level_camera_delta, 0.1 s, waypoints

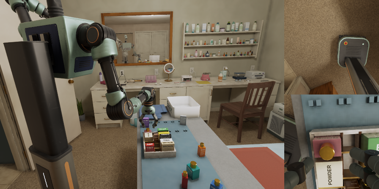R 30 514 922, 1 100 -1, 100 -1 3, 47, tips 0 -33 146, 12 32 147, -12 32 147. L -531 91 1219, 0 100 0, 89 0 -46, 126, tips 0 75 145, 12 -74 147, -12 -74 147. Base. Camera 633, -1 30 95, 100 3 0

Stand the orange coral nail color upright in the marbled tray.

R610490440500499500480t500510499i500492500m500491499 L501499500500500500500 B500500500
